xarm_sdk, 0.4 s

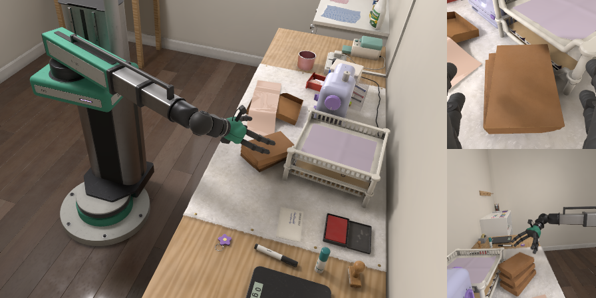R 166 811 154, -63 62 -47, 70 71 0, 126, tips 18 -74 147, 18 74 147, -18 74 147, -18 -74 147. Camera 1249 977 1007, -74 -19 -65, -30 95 5
arm.set_servo_cartesian([166.4, 811.1, 154.1, -179.9, -62.2, 135.2])
arm.set_gripper_position(850)
arm.move_thumb(18.4, -73.8, 146.7)
arm.move_index(18.4, 73.7, 146.7)
arm.move_middle(-18.4, 73.7, 146.7)
arm.move_ring(-18.4, -73.7, 146.7)

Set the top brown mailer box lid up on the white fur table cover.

arm.set_servo_cartesian([166.3, 811.3, 125.9, -179.9, -63.0, 135.2])
arm.move_index(18.4, 73.6, 146.7)
arm.move_middle(-18.4, 73.6, 146.7)
